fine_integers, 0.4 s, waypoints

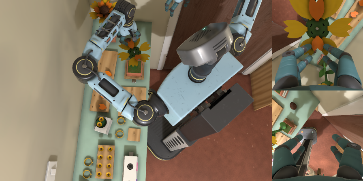R 398 -246 353, 1 0 -100, -1 -100 0, 74, tips 19 -45 131, 19 45 131, -19 45 131, -19 -45 131. L 438 21 280, -7 -1 -100, 27 96 -3, 30, tips 19 22 131, 19 -23 131, -19 -22 131, -19 22 131. Base. Camera -39 364 1284, 23 -19 -95, -63 -78 0
39751,-24641,35299,-31406,217,-194,7432,1858,-4541,13068,1857,4512,13105,-1857,4487,13094,-1857,-4506,13073,43779,2140,27985,-4160,-30458,299,2958,1857,2233,13097,1857,-2345,13086,-1857,-2194,13062,-1857,2216,13068,0,0,0

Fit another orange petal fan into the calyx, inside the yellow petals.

39732,-24586,35318,-31429,93,-64,7481,1859,-4624,13061,1857,4602,13100,-1857,4578,13089,-1857,-4589,13067,46453,4416,30683,-2459,-30606,316,2915,1857,2301,13096,1857,-2415,13078,-1857,-2236,13072,-1857,2217,13063,0,6,2
